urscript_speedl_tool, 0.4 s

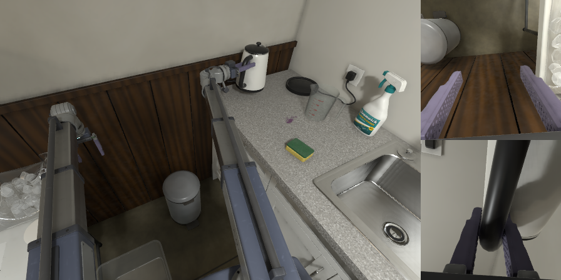R 188 460 953, 84 -2 54, -53 12 84, 25. L -518 703 591, 0 100 0, -90 0 -44, 80. Camera 1584, 0 72 70, 100 0 0

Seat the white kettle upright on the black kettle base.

speedl(in_tool([0.029, -0.105, 0.182, -0.01, 0.06, -0.05]), a=5) # right
rq_move(255) # right
speedl(in_tool([0.000, 0.000, 0.000, 0.00, 0.00, 0.00]), a=5) # left
rq_move(0) # left
